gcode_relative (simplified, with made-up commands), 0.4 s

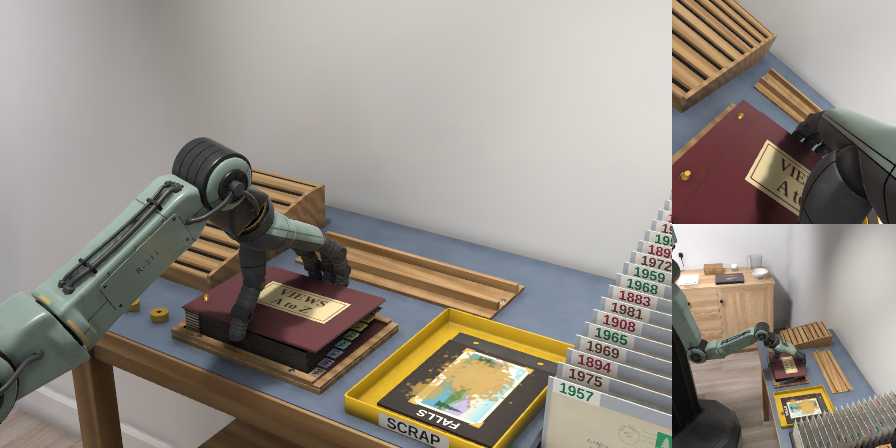R 501 308 42, 3 -2 -100, 71 71 1, 115, tips 19 -31 137, 27 143 137, 5 143 139, -17 143 135. Base. Camera 394 -822 666, 14 90 -41, 99 -17 -2

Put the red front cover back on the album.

G91 G1 X-0.8 Y-0.1 Z-2.1 A-0.1 B-0.2 C0.0 S115.2
